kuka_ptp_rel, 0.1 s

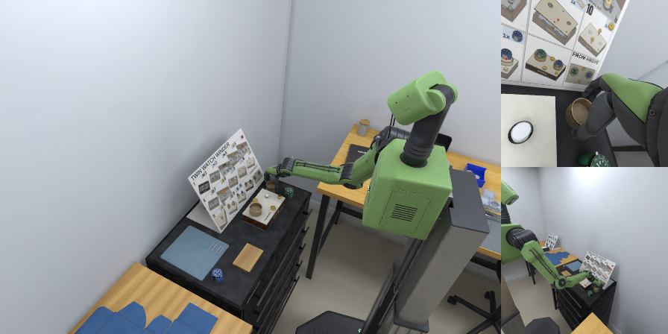R joints 11 27 68 -53 47, 511 -447 911, 0 0 -100, 69 -72 0, 70, tips 15 5 125, 24 89 125, 6 89 126, -10 40 66. Torso joints 926. Base. Camera 264 825 2147, 21 -73 -66, -96 -29 2

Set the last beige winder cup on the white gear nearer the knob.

GRIP(64.4)
SET_thumb({thumb_x -0.1, thumb_y 3.5, thumb_z 0.0})
SET_index({index_x 0.1, index_y -4.6, index_z 0.1})
SET_middle({middle_x 0.1, middle_y -4.4, middle_z 0.0})
